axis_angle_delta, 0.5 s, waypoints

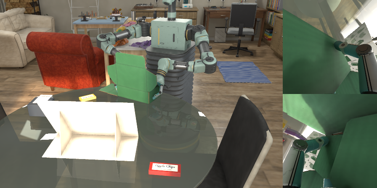R 574 -152 23, 71 6 -71, -7 100 2, 0, tips 0 -11 145, 4 3 145, -6 1 146. L 573 77 28, 66 -12 -74, 20 98 2, 8, tips 0 18 145, 14 -7 142, -1 -3 141. Base. Camera 2006 712 762, -82 -40 -41, -44 90 -2

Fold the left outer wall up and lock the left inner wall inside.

right position: -0.2 0.1 -0.9; rotation: 0.62 -0.20 0.76 0.3; gripper: 0.3; thumb: 0.0 1.2 -0.6; index: -1.5 -1.0 -1.2; middle: 1.9 -0.8 -1.3
left position: 0.0 0.0 -2.4; rotation: -0.34 -0.87 -0.37 5.7; gripper: 0.9; thumb: 0.0 0.2 0.0; index: -0.2 0.2 0.0; middle: -0.2 -0.1 0.0
base: 0.0 0.0 0.0
